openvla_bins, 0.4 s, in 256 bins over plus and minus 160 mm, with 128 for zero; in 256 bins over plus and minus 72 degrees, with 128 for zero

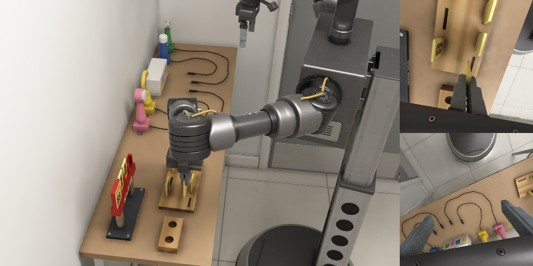R 167 -343 1696, -2 77 64, -33 60 -73, 110. L -48 155 1561, -2 77 64, 99 11 -10, 4. Base. Camera 1239, 2 -77 -64

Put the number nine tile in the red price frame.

128 128 128 128 128 128 255 82 76 96 128 127 127 0 128 128 128
